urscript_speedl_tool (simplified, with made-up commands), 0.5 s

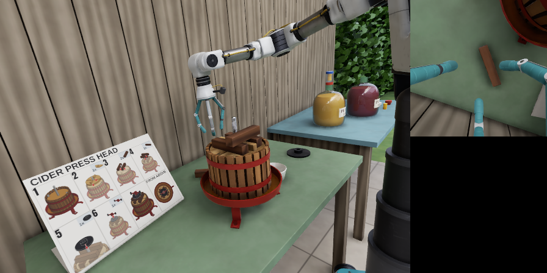R -3 277 949, 6 100 2, -85 6 -52, 74, tips 0 -44 200, 37 22 200, -37 22 200. Base. Camera 493, -4 30 95, 99 14 0

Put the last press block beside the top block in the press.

speedl(in_tool([-0.023, 0.077, 0.182, -0.01, -0.09, -1.37]), a=5)
rq_move(147)
set_thumb([0.000, 0.000, 0.000])
set_index([0.000, 0.000, 0.000])
set_middle([0.000, 0.000, 0.000])
set_base([0.000, 0.000, 0.000])
